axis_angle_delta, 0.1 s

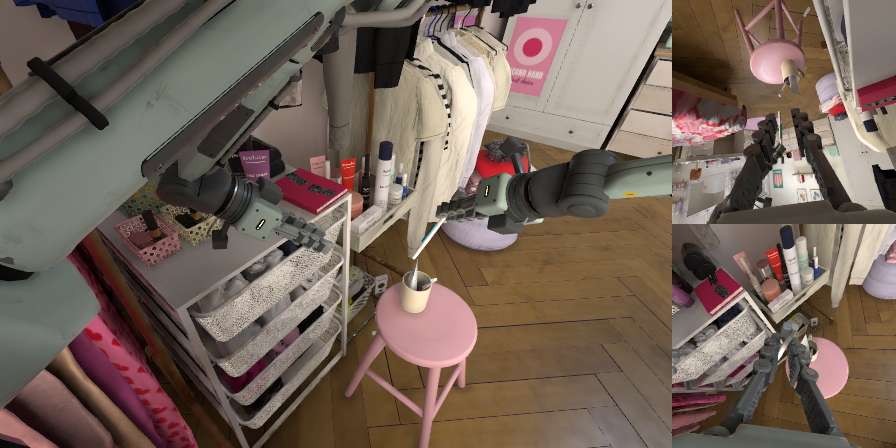R 675 61 798, 48 58 -66, 43 -81 -40, 12. L 521 257 779, 56 -47 -68, 63 78 -2, 24. Head 26 38. Camera 146 38 1151, 71 35 -62, 44 -90 0

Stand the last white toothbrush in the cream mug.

right position: 3.8 0.2 -1.7; rotation: -0.90 -0.44 -0.03 8.8; gripper: 0.6
left position: -0.1 1.8 -0.2; rotation: 0.56 0.46 0.69 5.7
head: 0.0 -0.1
